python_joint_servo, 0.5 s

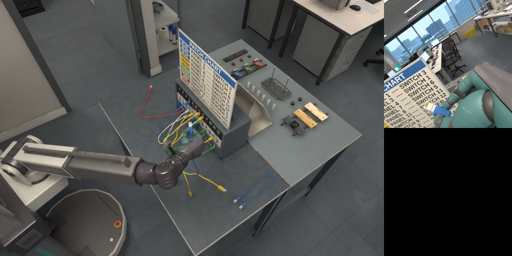R joints 67 110 283 73 -86 12, 534 -577 542, 60 74 -31, 78 -63 -1, 0, tips 18 36 123, 16 59 122, 7 32 69, -8 28 64, -17 31 56. Torso joints 704. Base. Camera 76 -991 1400, 44 40 -80, 67 -75 0
arm.servo_j([1.171, 1.927, 0.283, 1.267, -1.497, 0.201])
arm.gripper.move(0.000)
arm.move_thumb(0.018, 0.036, 0.123)
arm.move_index(0.016, 0.059, 0.122)
arm.move_middle(0.007, 0.032, 0.069)
arm.move_ring(-0.008, 0.028, 0.064)
arm.move_little(-0.017, 0.031, 0.056)
torso.move(0.704)
base.move(0.000, 0.000, 0.000)

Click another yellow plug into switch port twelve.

arm.servo_j([1.171, 1.915, 0.279, 1.272, -1.495, 0.190])
arm.move_thumb(0.020, 0.065, 0.109)
arm.move_index(0.021, 0.031, 0.110)
arm.move_middle(0.007, 0.032, 0.070)
arm.move_ring(-0.008, 0.028, 0.062)
arm.move_little(-0.016, 0.031, 0.056)
